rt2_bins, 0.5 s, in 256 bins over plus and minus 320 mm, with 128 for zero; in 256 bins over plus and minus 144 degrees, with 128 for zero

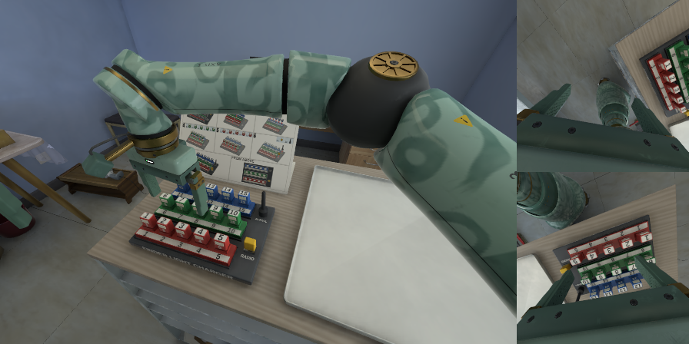R 466 120 181, 0 0 -100, 51 86 1, 110. L 380 377 231, 0 0 -100, 34 -94 0, 110. Base. Head -7 39. Camera 175 -9 468, 78 -9 -62, -11 -99 0

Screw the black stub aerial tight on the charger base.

0 127 131 129 128 128 132 0 128 128 128 128 128 128 0 128 128 128 128 128
